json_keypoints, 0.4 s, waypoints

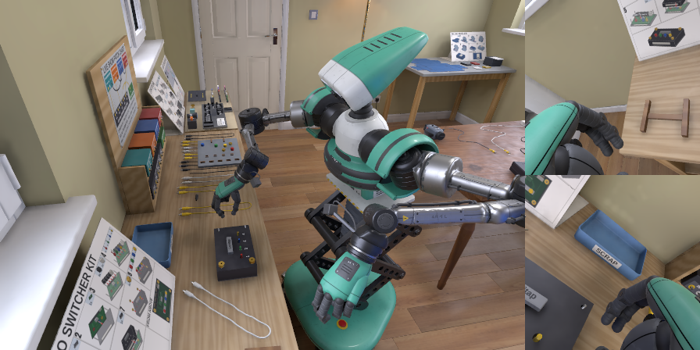R 502 -74 99, 0 1 -100, 98 -20 0, 22, tips 15 28 125, 24 65 125, 6 65 125, -10 41 66, -21 39 59. L 420 431 202, 1 0 -100, -92 -39 -1, 25, tips 15 -27 124, 24 -67 125, 6 -67 125, -10 -40 66, -22 -39 59. Base. Camera 713 768 805, -31 -78 -54, -93 37 1
{"right": {"points": [501.9, -75.7, 219.1, 481.0, -69.9, 99.2, 522.7, -78.3, 99.1], "thumb": [15.4, 27.8, 124.9], "index": [23.7, 65.3, 125.4], "middle": [6.2, 65.3, 124.9], "ring": [-9.7, 40.5, 66.0], "little": [-21.5, 39.1, 59.5]}, "left": {"points": [419.0, 430.7, 321.6, 399.7, 422.3, 201.4, 440.7, 439.7, 201.9], "thumb": [14.7, -27.3, 124.3], "index": [23.9, -66.9, 125.2], "middle": [6.4, -66.7, 125.2], "ring": [-10.3, -40.3, 65.6], "little": [-21.6, -38.9, 59.2]}, "base": [0.0, 0.0, 0.000]}

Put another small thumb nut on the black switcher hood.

{"right": {"points": [500.1, -224.8, 217.3, 479.6, -220.0, 97.3, 521.1, -228.3, 97.4], "thumb": [15.6, 27.6, 124.9], "index": [23.3, 64.6, 125.0], "middle": [6.1, 65.3, 124.9], "ring": [-9.8, 40.8, 65.3], "little": [-21.6, 39.5, 59.1]}, "left": {"points": [419.0, 430.4, 321.3, 399.2, 422.0, 201.0, 441.0, 439.7, 201.5], "thumb": [14.7, -26.3, 124.7], "index": [23.8, -66.9, 125.2], "middle": [6.4, -66.9, 125.2], "ring": [-10.4, -40.2, 65.6], "little": [-21.2, -39.0, 59.2]}, "base": [0.0, 0.1, 0.000]}
